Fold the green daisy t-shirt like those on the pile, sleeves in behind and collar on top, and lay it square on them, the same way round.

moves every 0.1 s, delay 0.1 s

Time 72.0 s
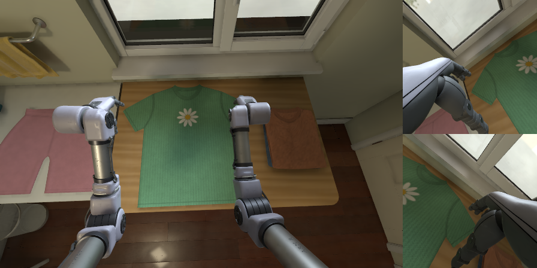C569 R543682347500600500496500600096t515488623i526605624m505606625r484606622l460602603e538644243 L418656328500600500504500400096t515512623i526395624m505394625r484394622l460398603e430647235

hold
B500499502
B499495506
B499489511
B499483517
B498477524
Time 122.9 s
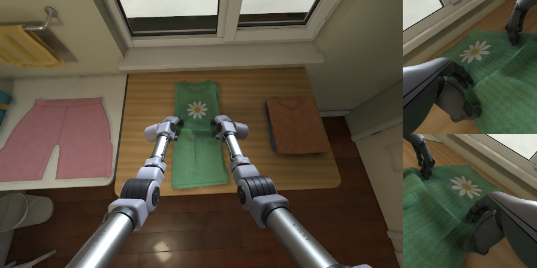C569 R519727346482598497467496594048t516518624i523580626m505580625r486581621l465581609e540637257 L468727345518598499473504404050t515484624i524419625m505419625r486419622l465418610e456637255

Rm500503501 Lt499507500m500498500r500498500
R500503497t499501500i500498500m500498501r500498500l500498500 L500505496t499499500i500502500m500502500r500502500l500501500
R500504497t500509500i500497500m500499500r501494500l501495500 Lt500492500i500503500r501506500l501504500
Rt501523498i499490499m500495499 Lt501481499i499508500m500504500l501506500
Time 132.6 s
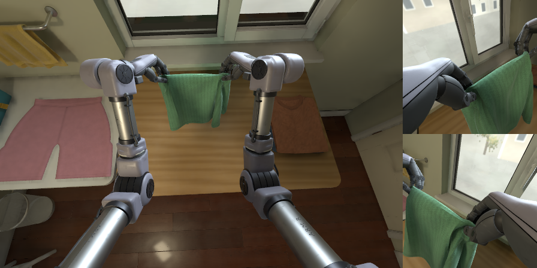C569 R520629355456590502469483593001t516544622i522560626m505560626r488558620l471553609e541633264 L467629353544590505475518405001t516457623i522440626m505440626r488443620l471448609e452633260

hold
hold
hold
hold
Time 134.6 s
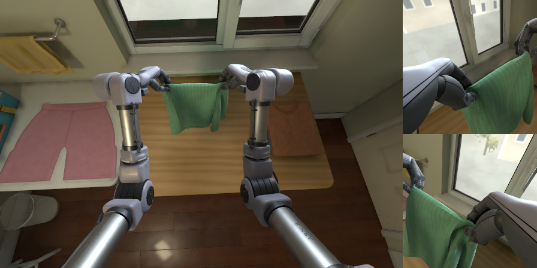C569 R520643355456590502468482593001t516544622i522560626m505560626r488558620l471553609e542638258 L467644353544590505475518405001t516457623i522440626m505440626r488443620l471448609e452638255

R500500500500500500500e502484494 Le500484493
Re502483494 Le500483493
Re502483494 Le500483493
R501500500e502484495 Le500484495
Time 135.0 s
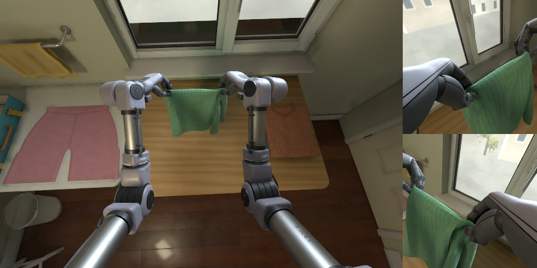C569 R519652355456590502468482593001t516544622i522560626m505560626r488558620l471553609e543640256 L467653353544590505475518405001t516457623i522440626m505440626r488443620l471448609e451640252

Re502487496 L500499500e500487496
Re501490497 Le500490497
Re501492498 Le500492498
R500499500
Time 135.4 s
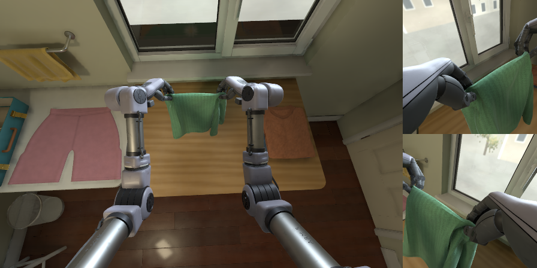C569 R520658355456590502468482593001t516544622i522560626m505560626r488558620l471553609e544640254 L467659353544590505475518405001t516457623i522440626m505440626r488443620l471448609e451640251

Re500496500 Le500497499
hold
hold
hold
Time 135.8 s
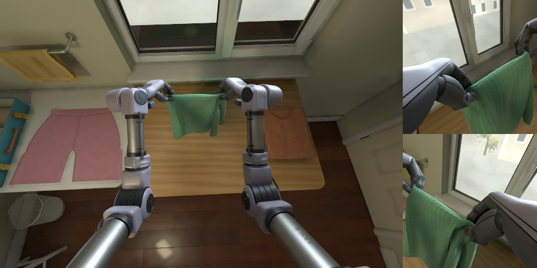C569 R520660355456590502468482593001t516544622i522560626m505560626r488558620l471553609e544640253 L467661353544590505475518405001t516457623i522440626m505440626r488443620l471448609e451641250

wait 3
B500496500
Ll500501500 B501490500
B501481500
B501472500
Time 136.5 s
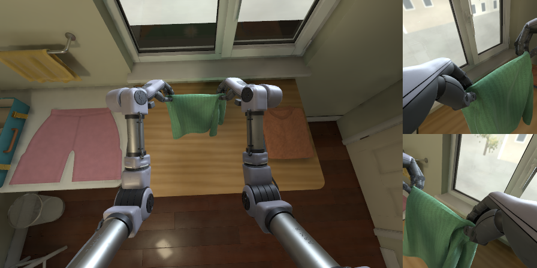C569 R520660355456590502468482593001t516544622i522560626m505560626r488558620l471553609e544640253 L467660353544590505475518405001t516457623i522440626m505440626r488443620l471448609e451641250

B502464500
B503457501
B503450501
B503444500
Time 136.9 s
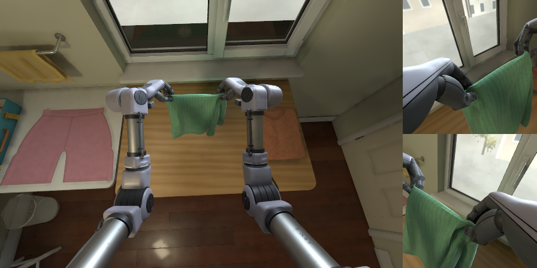C569 R520660355456590502468482593001t516544622i522560626m505560626r488558620l471553609e544640253 L467660353544590505475518405001t516456623i522440626m505440626r488443620l471449609e451641250

B503440500
B504435501
B504431501
B504429500
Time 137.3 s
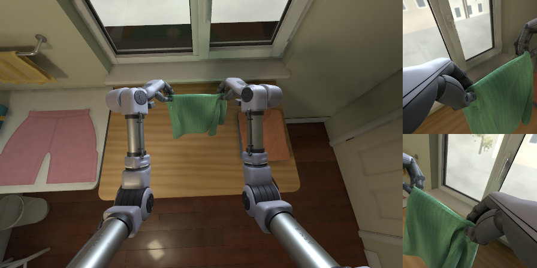C569 R520660355456590502468482593001t516544622i522560626m505560626r488558620l471553609e544640253 L467660353544590505475518405001t516456623i522440626m505440626r488443620l471449609e451641250

B504426500
B504426500
B504427501
B504430501
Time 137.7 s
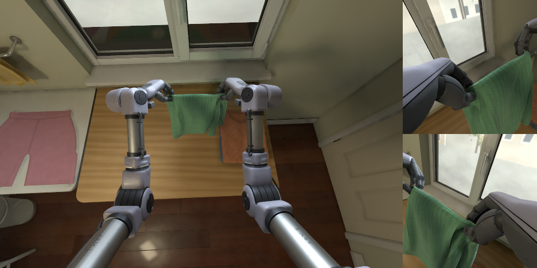C569 R520660355456590502468482593001t516544622i522560626m505560626r488558620l471553609e544640253 L467660353544590505475518405001t516456623i522440626m505440626r488443620l471449609e451641250

B504431501
B504433500
B503439500
B503443500
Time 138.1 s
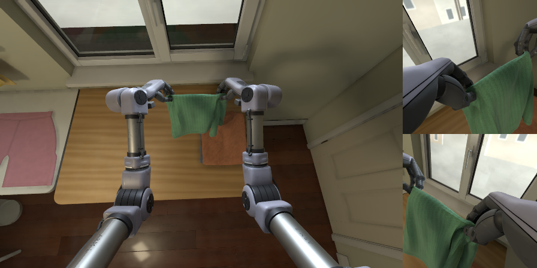C569 R520660355456590502468482593001t516544622i522560626m505560626r488558620l471553609e544640253 L467660353544590505475518405001t516456623i522440626m505440626r488443620l471449609e451641250

B503449500
B503455501
B502462501
B501471500
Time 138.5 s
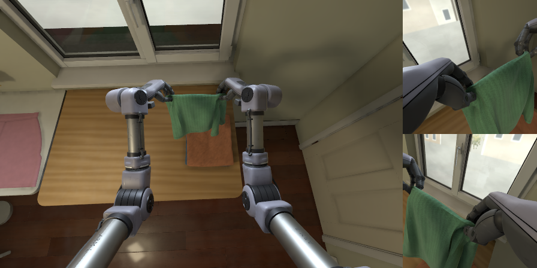C569 R520660355456590502468482593001t516544622i522560626m505560626r488558620l471553609e544640253 L467660353544590505475518405001t516456623i522440626m505440626r488443620l471449609e451641250

B501479500
B501487500
hold
hold
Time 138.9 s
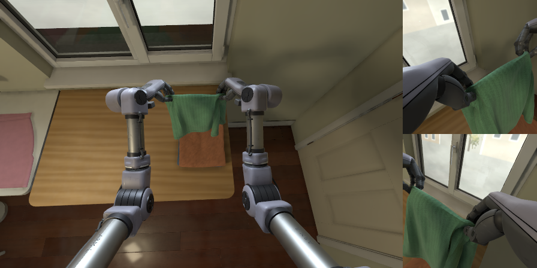C569 R520660355456590502468482593001t516544622i522560626m505560626r488558620l471553609e544640253 L467660353544590505475518405001t516456623i522440626m505440626r488443620l471449609e451641250

hold
hold
hold
hold
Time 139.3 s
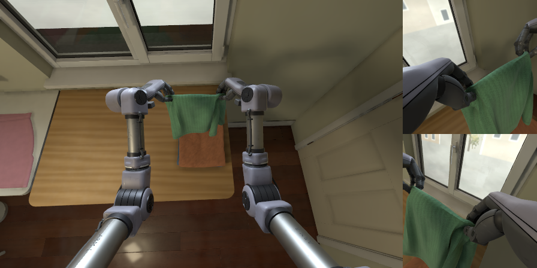C569 R520660355456590502468482593001t516544622i522560626m505560626r488558620l471553609e544640253 L467660353544590505475518405001t516456623i522440626m505440626r488443620l471449609e451641250

hold
hold
hold
hold
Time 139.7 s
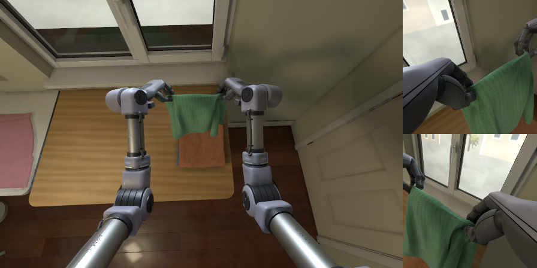C569 R520660355456590502468482593001t516544622i522560626m505560626r488558620l471553609e544640253 L467660353544590505475518405001t516456623i522440626m505440626r488443620l471449609e451641250

hold
hold
hold
hold
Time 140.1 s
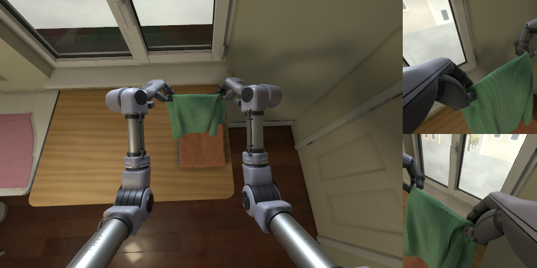C569 R520660355456590502468482593001t516544622i522560626m505560626r488558620l471553609e544640253 L467660353544590505475518405001t516456623i522440626m505440626r488443620l471449609e451641250

hold
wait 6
B503498500
B511494499
B519489499
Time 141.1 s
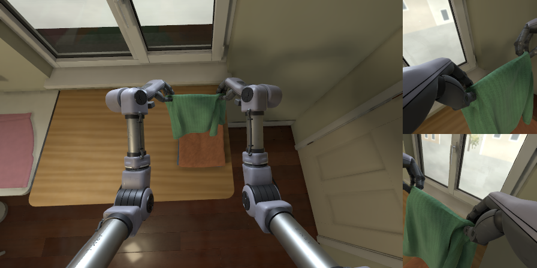C569 R520660355456590502468482593001t516544622i522560626m505560626r488558620l471553609e544640253 L467660353544590505475518405001t516456623i522440626m505440626r488443620l471449609e451641250

B519489499
hold
hold
hold
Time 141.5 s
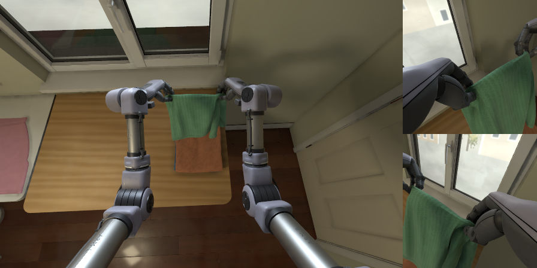C569 R520660355456590502468482593001t516544622i522560626m505560626r488558620l471553609e544640253 L467660353544590505475518405001t516456623i522440626m505440626r488443620l471449609e451641250

hold
hold
hold
hold
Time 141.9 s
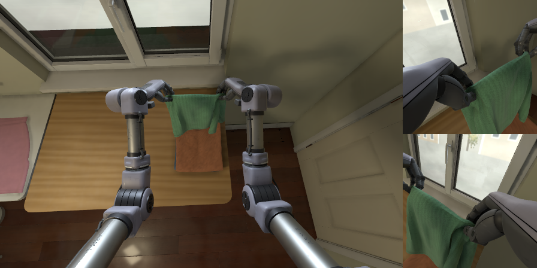C569 R520660355456590502468482593001t516544622i522560626m505560626r488558620l471553609e544640253 L467660353544590505475518405001t516456623i522440626m505440626r488443620l471449609e451641250

hold
R500500504500500499500 L500500504500500501500
R500500508501500498500 L501500508501500502500
R500500514502500497500 L501499514502500503500
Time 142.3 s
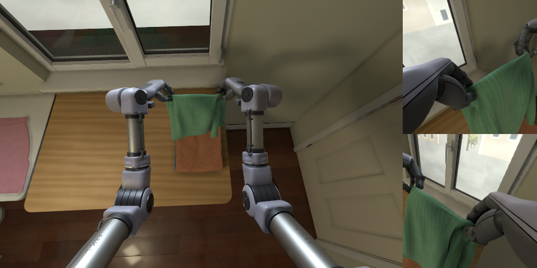C569 R520660355456590502468483593001t516544622i522560626m505560626r488558620l471553609e544640254 L467661353544590505475517405001t516456623i522440626m505440626r488443620l471449609e451640251

R501501517502501496500 L502500516502499504500
R501501519502501496500 L501500519502499504500
R501501518502500497500 L501501518502499504500
R500502517502500497500 L500501518502499504500
